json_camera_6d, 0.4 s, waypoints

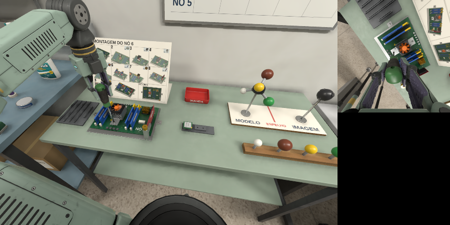R -246 -73 536, 0 70 72, 65 -54 53, 32. Base. Head 9 46. Camera 530, 0 -70 -72
{"arm": {"position": [-0.246, -0.073, 0.536], "rotation": [-0.758, -0.468, 0.454, 0.652, -0.543, 0.529], "gripper": 0.032}, "base": [0.000, 0.000, 0.000], "head": [0.151, 0.800]}

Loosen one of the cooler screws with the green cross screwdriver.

{"arm": {"position": [-0.245, -0.072, 0.539], "rotation": [-0.976, 0.153, -0.154, -0.217, -0.698, 0.683], "gripper": 0.023}, "base": [0.000, 0.000, 0.000], "head": [0.151, 0.799]}
